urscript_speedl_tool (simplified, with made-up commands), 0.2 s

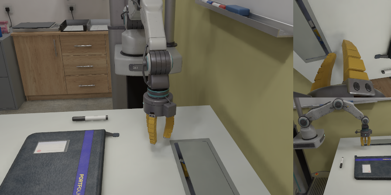R 34 477 718, 0 100 0, -100 0 -10, 37. Camera 1275, 0 43 90, 100 0 0

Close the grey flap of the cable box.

speedl(in_tool([-0.046, 0.082, -0.182, 0.00, 0.02, 0.00]), a=5)
rq_move(60)
